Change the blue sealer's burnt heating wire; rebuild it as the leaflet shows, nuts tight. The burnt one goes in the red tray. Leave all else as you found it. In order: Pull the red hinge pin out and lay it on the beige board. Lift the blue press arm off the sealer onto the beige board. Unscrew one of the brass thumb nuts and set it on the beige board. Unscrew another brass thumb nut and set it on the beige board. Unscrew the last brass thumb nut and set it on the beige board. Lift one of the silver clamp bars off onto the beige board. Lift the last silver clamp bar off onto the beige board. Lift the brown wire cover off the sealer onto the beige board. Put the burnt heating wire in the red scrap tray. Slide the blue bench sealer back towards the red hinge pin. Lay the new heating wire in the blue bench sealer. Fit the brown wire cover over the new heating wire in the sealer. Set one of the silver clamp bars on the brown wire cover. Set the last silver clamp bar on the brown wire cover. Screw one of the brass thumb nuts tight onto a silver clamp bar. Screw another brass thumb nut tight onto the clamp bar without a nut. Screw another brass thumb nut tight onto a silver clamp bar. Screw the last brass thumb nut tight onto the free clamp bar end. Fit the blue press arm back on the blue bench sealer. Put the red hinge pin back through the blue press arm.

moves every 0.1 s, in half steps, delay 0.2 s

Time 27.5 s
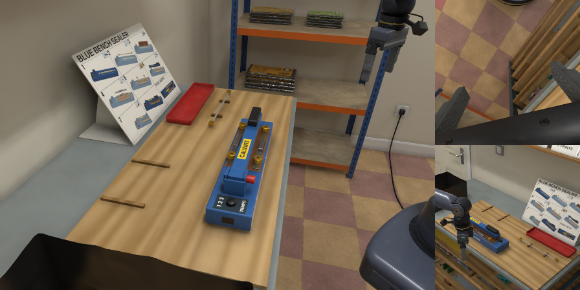C533 R612581470500600500420500440110e622502389

hold
R488500491500498500500
R469500479500496500500
R446498464500492500500
R424498449500488500500
R409498438500488500500
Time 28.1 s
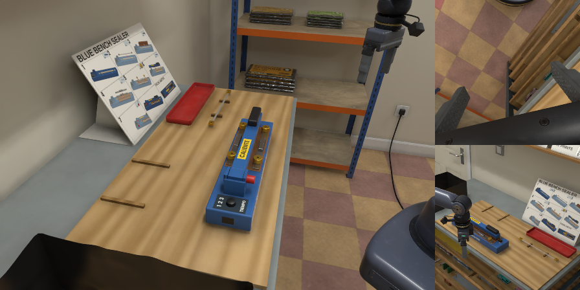C533 R605581466500600500422500437110e621501386

R405498436500488500500
R405498436500486502500
R403498434498486502500
R403500434498486502500
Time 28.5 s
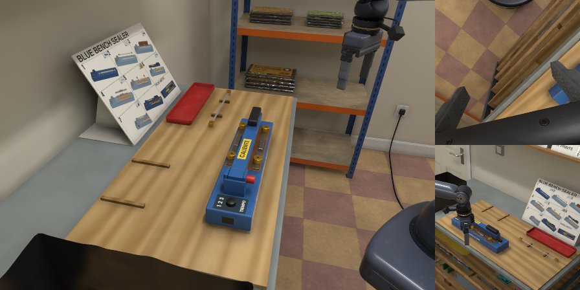C533 R585581452501600501429501430110e620500379

R403500436498486502500
R403500436500486500500
R405500436500486500500
R407498438498486502500
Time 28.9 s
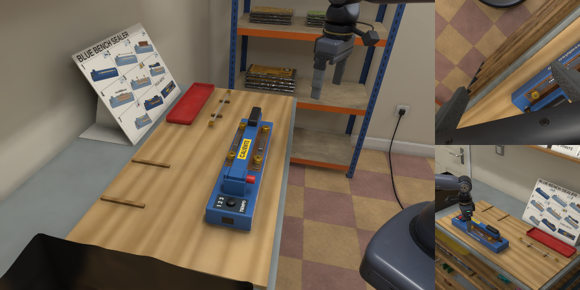C533 R563581439501600501436501423110e617500378

R413498444498488502500
R428500453498490502500
R446500464498492502500
R469498479
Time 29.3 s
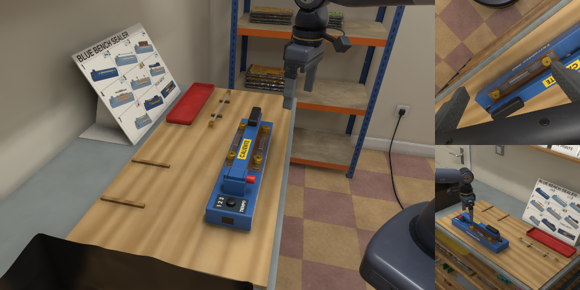C533 R544580426501600500444501417110e611501379

R490498492500498500500
R500500500
hold
hold
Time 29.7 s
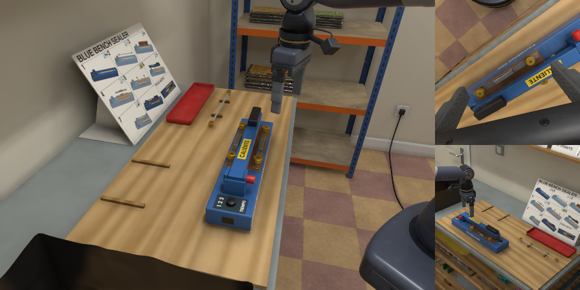C533 R540580424501600500446501416110e609501380

hold
hold
R504498502
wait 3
B501498503
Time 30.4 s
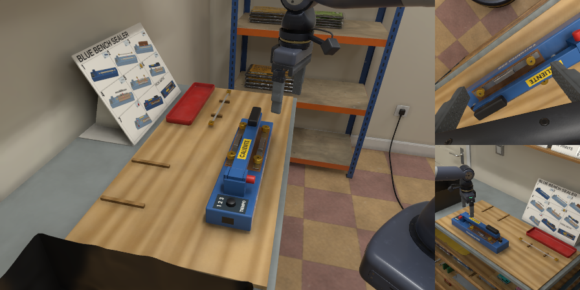C533 R540580424501600500446500416110e609501380

B504494513
B507488525
B511482537
B515476548
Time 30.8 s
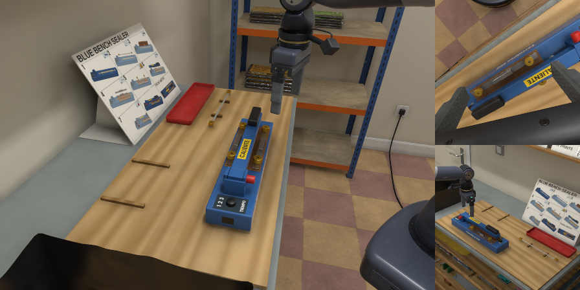C533 R539580423501600500449501414110e609501382

B518472557
B521469565
B522467570
B523465573
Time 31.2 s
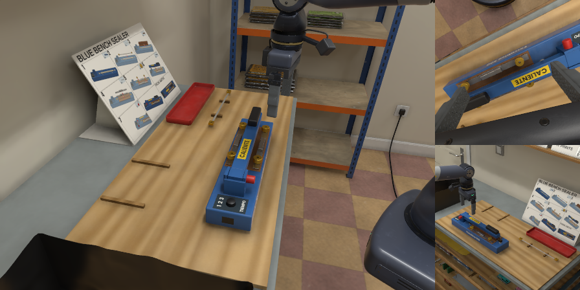C533 R534580419500600500465500406110e610501390

B524464576
B524464575
B523466572
B521469565
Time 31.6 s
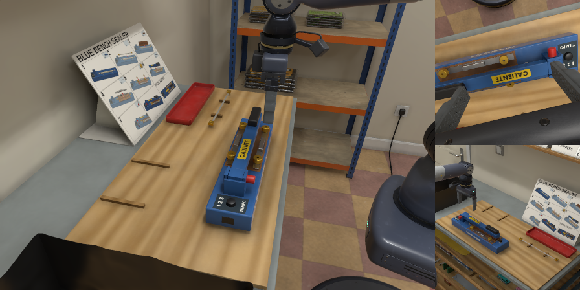C533 R527580412500600500489500401110e608501402

B519472559
B515476549
B511481539
B508487527
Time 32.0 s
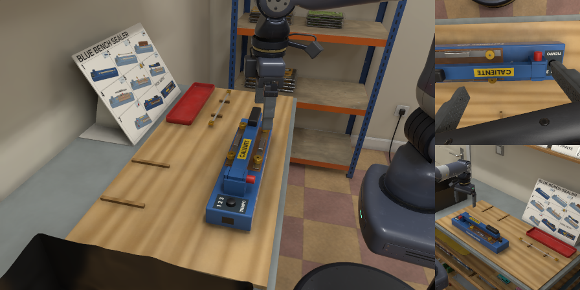C533 R524580407500600500505500400110e605501411

B504493514
hold
hold
hold
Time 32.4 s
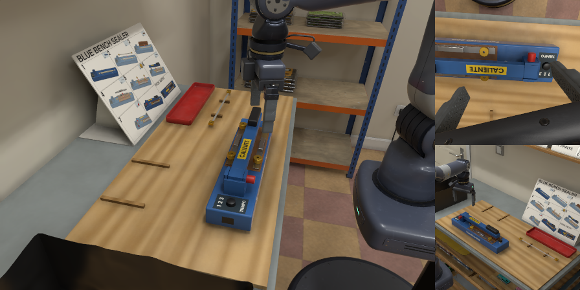C533 R523580405500600500510500401110e604501413

hold
R500514492500508500500
R495530482500516500500
R493548470500524500500
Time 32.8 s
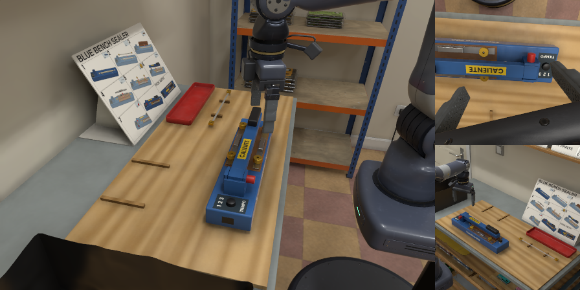C533 R523582404500600500508500400110e604502413

R490562460500532500460
R490568458498536500460
R490562462498532502460
R495550474500520502460
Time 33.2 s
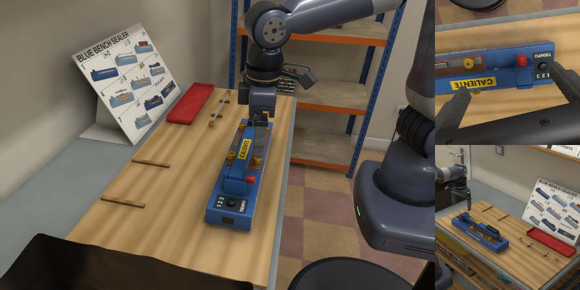C533 R520594396501600500485500401096e596503410

R497536488500510500460
R500518496498502500460
R502504500498500502464
hold
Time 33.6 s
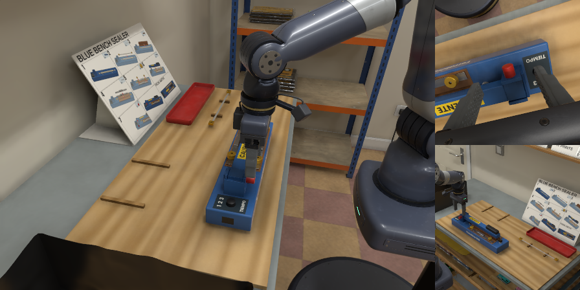C533 R519603393500600500475500403060e592505408

R502498502500500500500
hold
hold
hold
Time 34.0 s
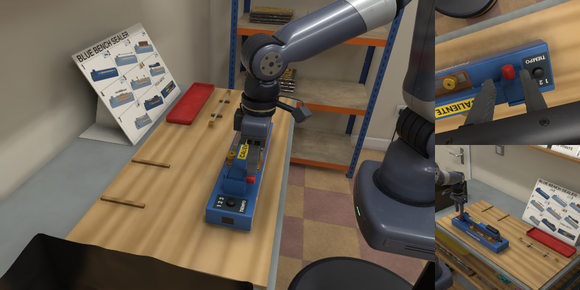C533 R519603393500600500475500403033e592505408

R500514502
R500530502
R500536500
R502534500
R502530502
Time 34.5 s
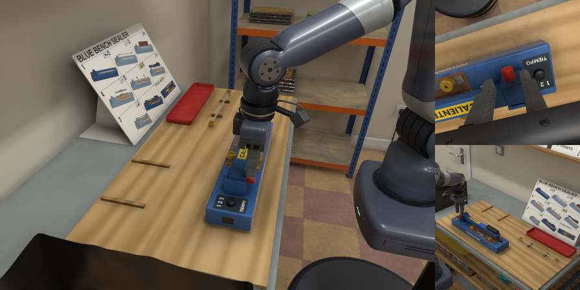C533 R519607393500600500475500403033e590506408

R502522502
R502512502
hold
hold
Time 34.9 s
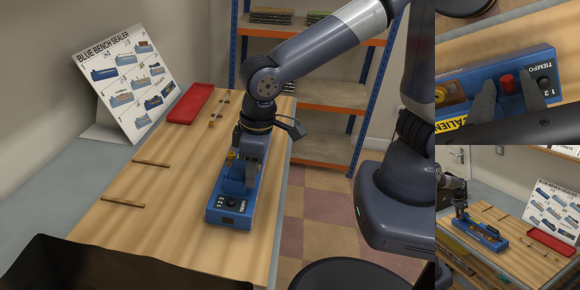C533 R519613393500600500475500403033e587507407

R502498502500500500475
hold
hold
hold
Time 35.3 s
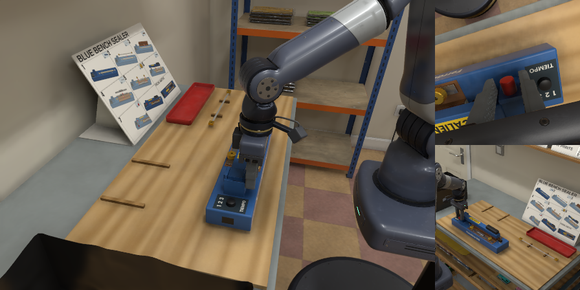C533 R519613393500600500475500403018e587507407

hold
hold
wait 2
R518500497
R536498492
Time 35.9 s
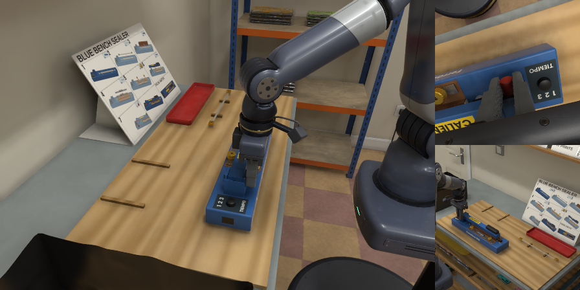C533 R520613392500600500475500403016e587507407

R546498490
R546498488
R545500480
R537500468
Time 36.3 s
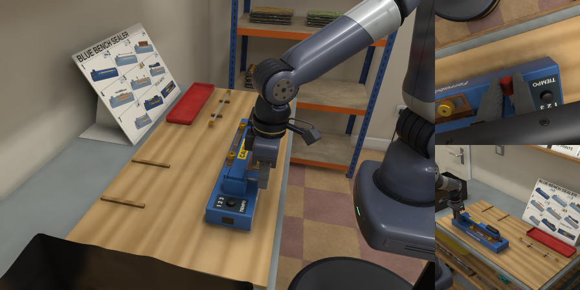C533 R528613390500600500475500403016e593505407

R501502444500500498500
R466508421498500494500
R448514412498500490500
R446522416496500490500
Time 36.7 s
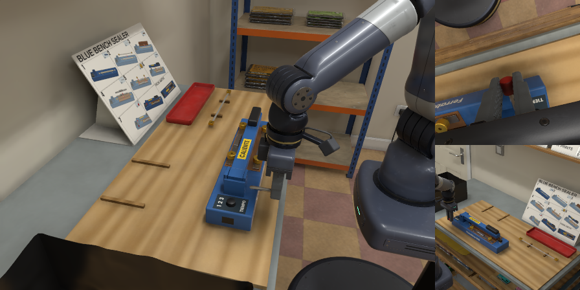C533 R528614378502600500475500403016e591506403

R457542432496500492500
R472560453498500492500
R487560475498500494500
R498550494498500496500
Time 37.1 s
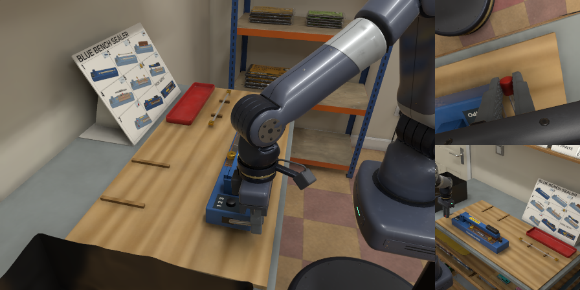C533 R519623363510600498475501403016e575516393

R502536502
R502528502
R502514502
hold
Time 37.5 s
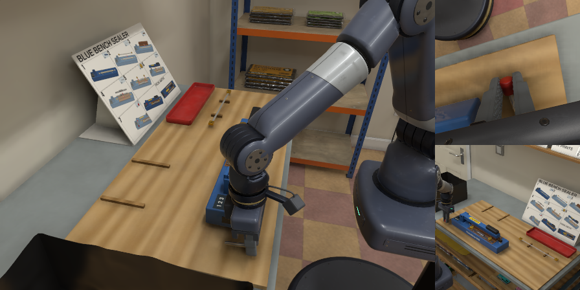C533 R518632362512599498475500403016e570520390

hold
R502500502500500500518
hold
hold
hold
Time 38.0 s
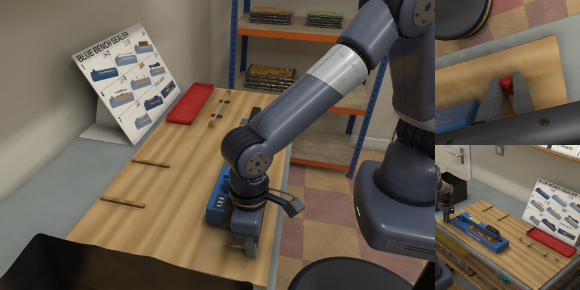C533 R518632362511599497475500403021e571520390

hold
hold
hold
R500474502500496500500
R500448502500490500518
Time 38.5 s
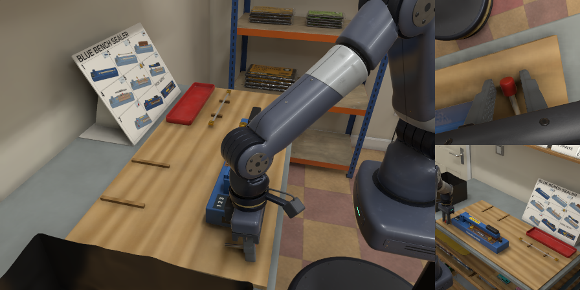C533 R518633362511599497475500403034e570520390

R502422502498472502500
R502402506500456504500
R501392522500446504500
R502398542500442504500
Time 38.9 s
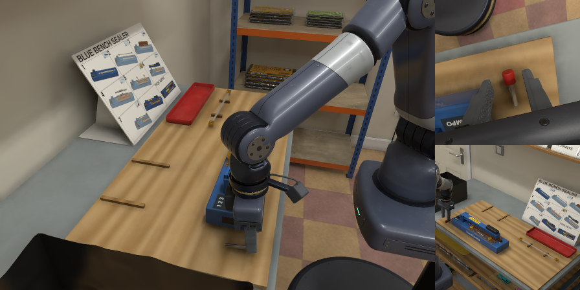C533 R518617362510600499495500400052e578515393

R501426576498442504500
R505458602498442504500
R505484616498442504500
R505496618498444504500
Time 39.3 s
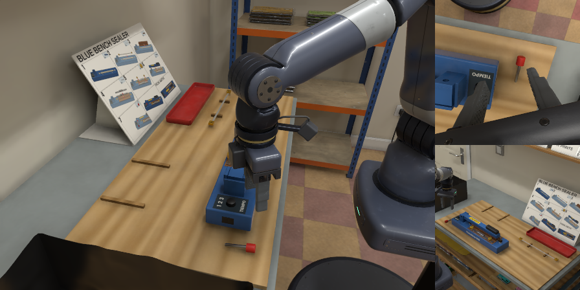C533 R518601374507600502533499406052e587508402

R503500622498442502500
R503500620498442502500
R505500618498442504500
R505500616498442504500
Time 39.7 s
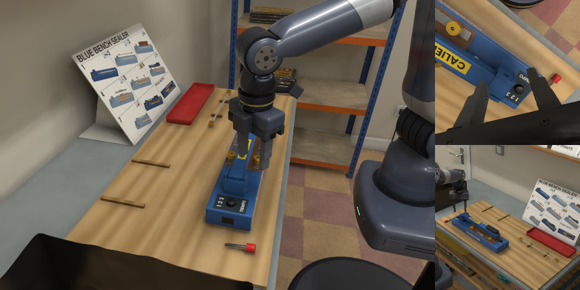C533 R519600400503600502570499429052e593505411

R505500612498446502500
R505500604498452502500
R504500580498466502500
R503500556500482500500
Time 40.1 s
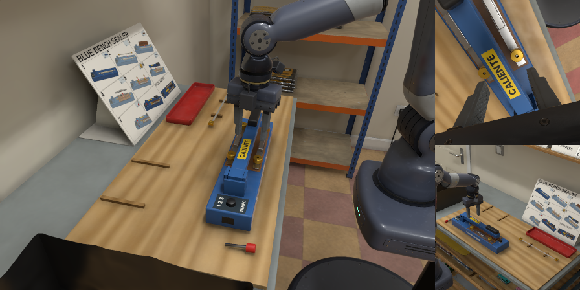C533 R521600425501600500593499464052e595504418

R501502528502494500500
hold
hold
R502498500
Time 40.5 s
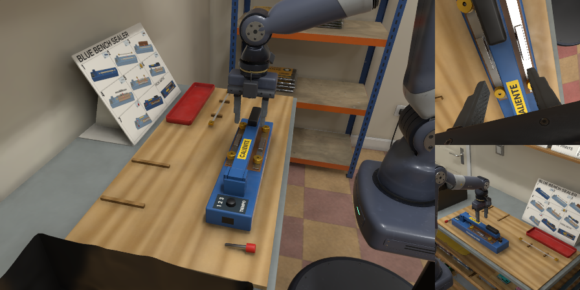C533 R521600435500600500597500476052e595504421

hold
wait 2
R502500498
hold
hold
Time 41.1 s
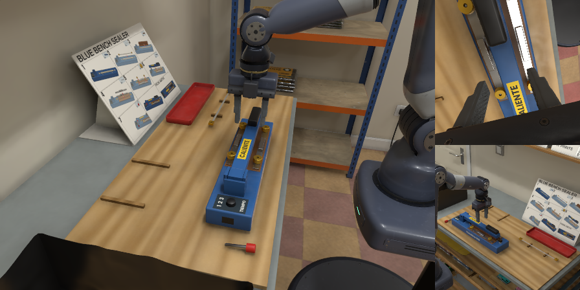C533 R521600435500600500597500475052e595504420

hold
R502516502
R502536502
R502544500
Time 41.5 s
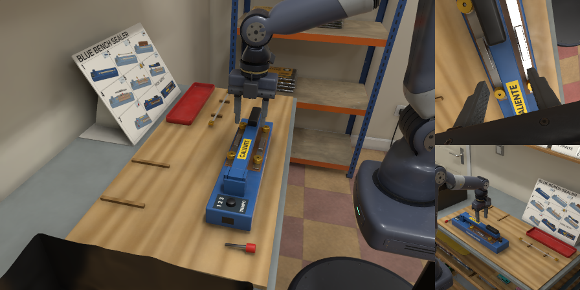C533 R521602434500600500597500475052e594504421

R502542500
R502534500
R502526502
R502514502
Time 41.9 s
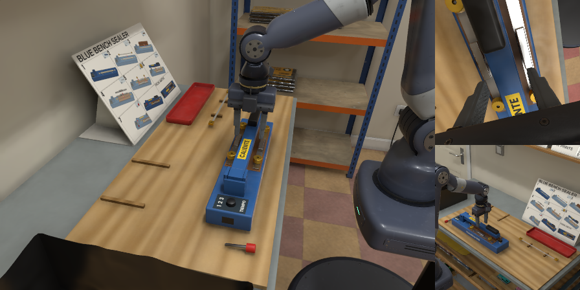C533 R521611434500600500597500475052e590506421

hold
hold
R502498500500500500470
hold
hold
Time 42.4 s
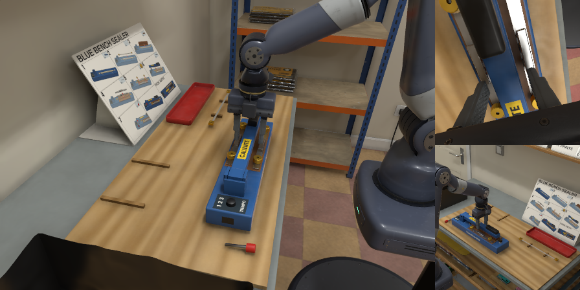C533 R521613435500600500597500475052e589506421

hold
hold
hold
hold
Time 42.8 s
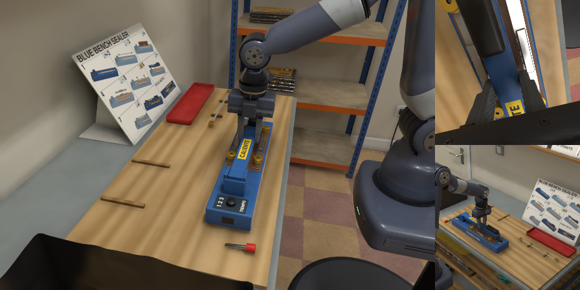C533 R521613434500600500597500475031e589506421

hold
R500482500
R500462500
R496446498
R486442495
R449458480
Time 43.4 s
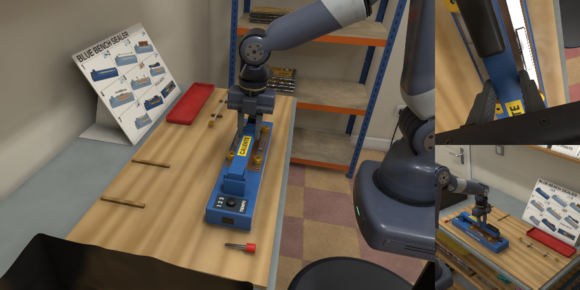C533 R521608434500600500597500475031e592505421

R414480466
R398494459
R394498457
R394498457
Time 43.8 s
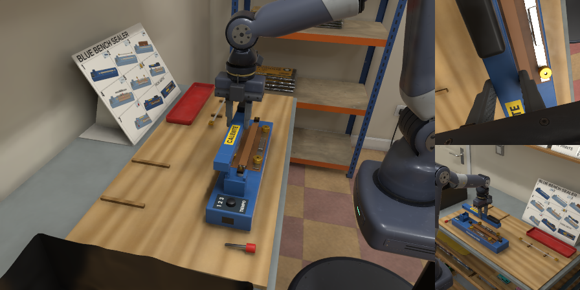C533 R507601429501600500597499475031e581510419

R394498457
R396498457
R396502457
R398516459
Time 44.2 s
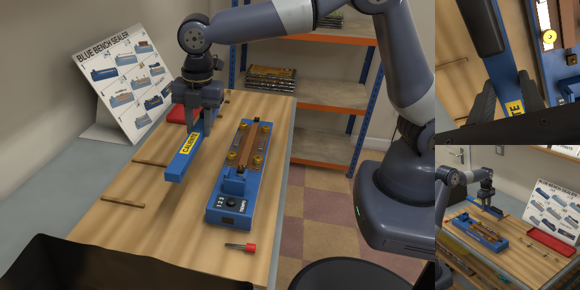C533 R484601420501600500597499475031e562523416

R404536462
R431562473
R457582484
R482578495
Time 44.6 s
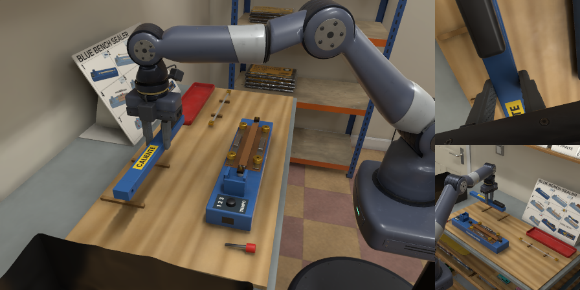C533 R462607411501600500597499475031e544545412

R496562500
R502542502
R504528502
R504512502
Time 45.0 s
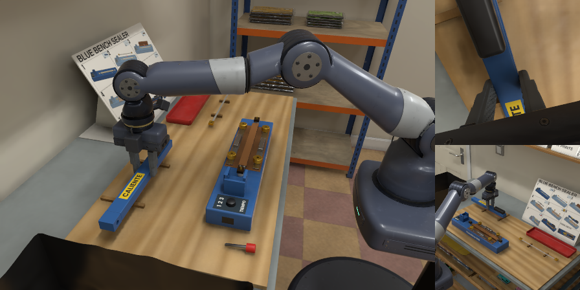C533 R458624409500600500597500475031e541551412

hold
hold
R502502502500500500520
R502500502
R502498502
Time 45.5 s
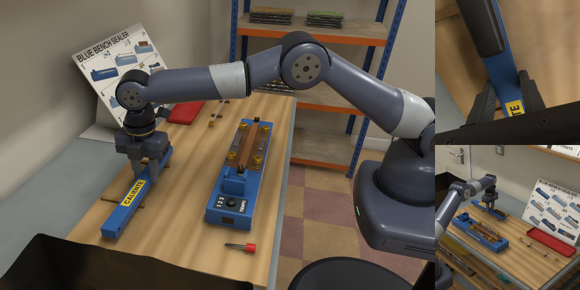C533 R458626409500600500597500475031e541552412

hold
hold
hold
hold
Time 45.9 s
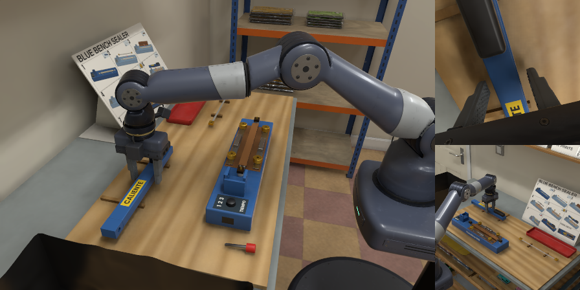C533 R458626409500600500597500475051e541552412

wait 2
R502480502500508500500
R504460502500522500500
R508450504500556500500
R512450505500590500482
R520454507500606500500
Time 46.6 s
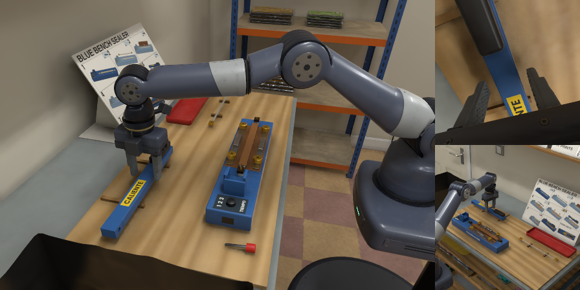C533 R458621409500600500593500463051e542549412

R532462509500608500500
R541470512500608500500
R547480514500606500500
R549490514500608500500
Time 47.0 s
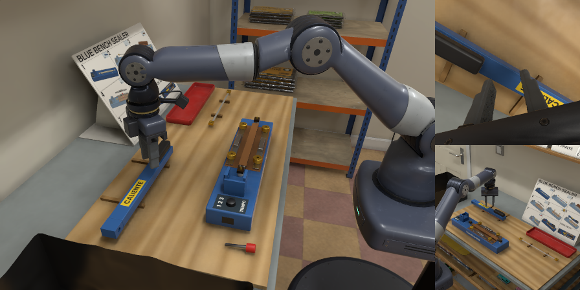C533 R464611411500600500528500404033e548539413

R549494514500608500500
R549494514500606500500
R551494514500606500500
R553494516500610500500
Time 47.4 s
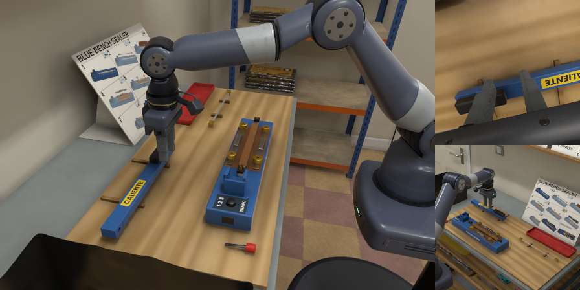C533 R473610414500600500459500409033e556529414

R551494516500610500500
R549494514500608500500
R551496514500608500500
R551496514500608500500
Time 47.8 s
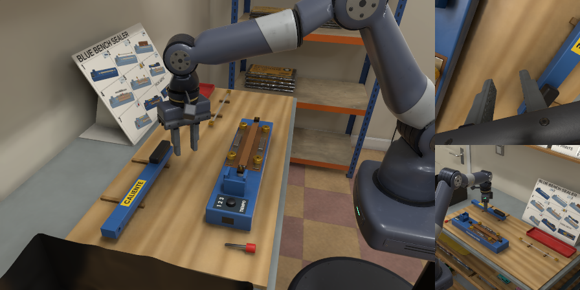C533 R484609416500600500405500469033e564521415

R551494514500608498500
R551494516500610500500
R551496516500608500500
R551496514500608500500
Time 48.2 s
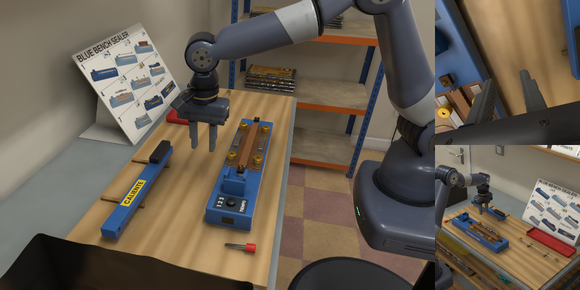C533 R496609420500600500418500557033e573515417

R549496514500604500500
R547494514500574500500
R541496512500544498500
R524498507500518498500
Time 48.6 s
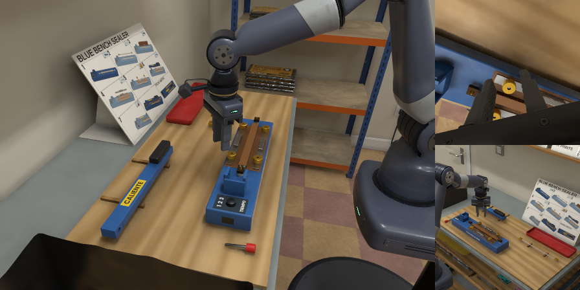C533 R507608423500600500476500597033e581510418

R508498502500504500500
hold
hold
R502514500
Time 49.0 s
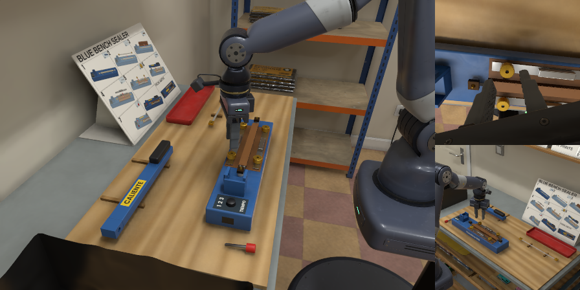C533 R510608423500600500485500599033e583509418

R502530500
R502534500
R502532502
R502528502
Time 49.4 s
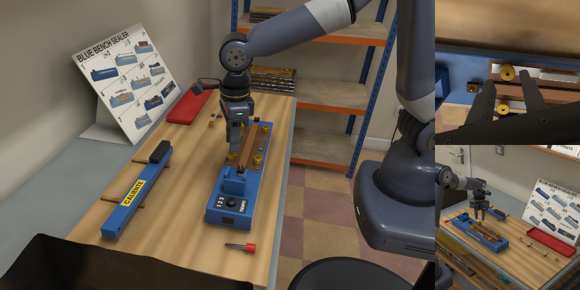C533 R510612423500600500484500599033e581510418

R504522500
hold
R502502500
hold
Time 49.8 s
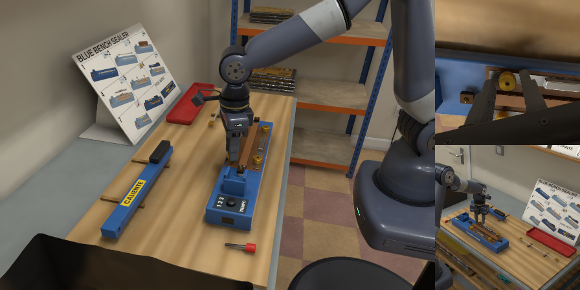C533 R510618423500600500484500599033e579511418

R502498502500500500478
R502498502
hold
hold
